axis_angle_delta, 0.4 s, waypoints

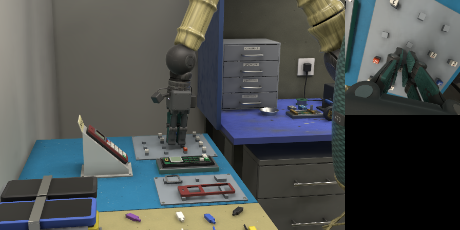R 596 -207 31, 6 0 -100, 12 -99 1, 11. Camera 754 1124 440, -11 -96 -25, -99 11 0

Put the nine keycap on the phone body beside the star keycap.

position: -0.6 3.1 2.3; rotation: 0.06 -0.03 -1.00 1.4; gripper: 0.6
